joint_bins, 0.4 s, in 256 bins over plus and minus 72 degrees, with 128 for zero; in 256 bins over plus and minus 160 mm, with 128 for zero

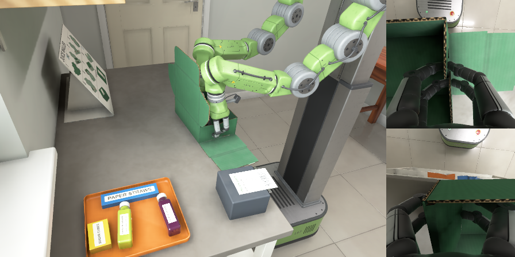R joints -15 -4 45 59 137 124 55, 500 -82 874, 0 0 -100, -13 99 0, 39, tips 18 -29 130, 18 26 129, -18 26 129, -18 -29 129. L joints -7 15 16 74 120 149 39, 512 135 893, -13 -1 -99, -4 100 0, 0, tips 19 -1 143, 18 -15 141, -18 -7 139, -18 7 140. Torso joints 793. Base. Camera 875 871 1506, -27 -76 -59, -95 32 3

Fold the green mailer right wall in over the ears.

129 128 128 128 128 128 127 44 128 134 127 128 123 127 128 122 127 128 134 126 128 126 132 125 129 127 129 1 128 128 128 128 128 128 128 128 128 128 128 128 128 128 128 128
